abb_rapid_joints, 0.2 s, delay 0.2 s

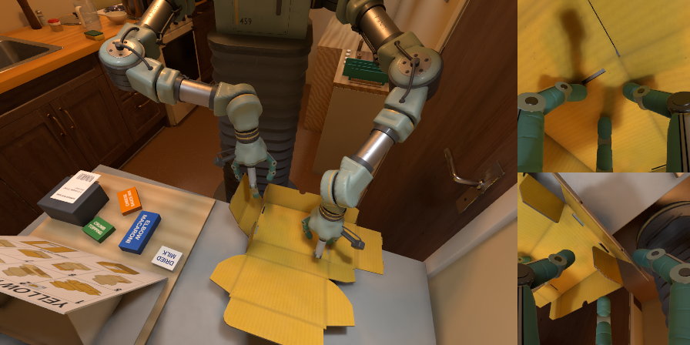R joints 72 13 -100 100 85 -83 -71, 441 42 120, 13 17 -98, -98 -13 -15, 74, tips 0 -45 147, 39 22 147, -38 22 147. L joints 75 28 -120 67 -104 58 16, 546 240 15, 1 -1 -100, 98 -19 1, 46, tips 0 33 144, 26 -15 144, -26 -14 144. Torso joints 484. Base. Camera 907 101 649, -69 -8 -72, -14 99 3
T_ROB_R: MoveAbsJ [71.9,13.0,-100.2,100.2,85.4,-82.9,-71.4], vmax, fine, tool0;
T_ROB_R: g_MoveTo 73.7;
T_ROB_R: Set_thumb [0.0,-45.1,146.8];
T_ROB_R: Set_index [39.4,21.9,146.9];
T_ROB_R: Set_middle [-38.5,22.2,147.0];
T_ROB_L: MoveAbsJ [74.9,27.7,-120.1,66.7,-104.5,58.4,15.9], vmax, fine, tool0;
T_ROB_L: g_MoveTo 45.5;
T_ROB_L: Set_thumb [0.0,32.9,144.5];
T_ROB_L: Set_index [25.8,-15.0,143.7];
T_ROB_L: Set_middle [-26.2,-13.6,143.8];
Set_torso [484.3];
Set_base [0.0,0.0,0.0];

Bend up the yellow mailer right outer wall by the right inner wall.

T_ROB_R: MoveAbsJ [72.1,12.6,-99.9,99.5,86.6,-82.6,-73.4], vmax, fine, tool0;
T_ROB_R: g_MoveTo 72.7;
T_ROB_R: Set_thumb [0.0,-45.3,146.9];
T_ROB_R: Set_index [37.6,20.8,146.7];
T_ROB_R: Set_middle [-38.0,22.6,147.1];
T_ROB_L: MoveAbsJ [73.7,27.0,-120.2,65.1,-103.7,58.4,14.5], vmax, fine, tool0;
T_ROB_L: g_MoveTo 58.6;
T_ROB_L: Set_thumb [0.0,37.5,146.2];
T_ROB_L: Set_index [32.2,-18.7,146.2];
T_ROB_L: Set_middle [-31.9,-18.2,146.4];
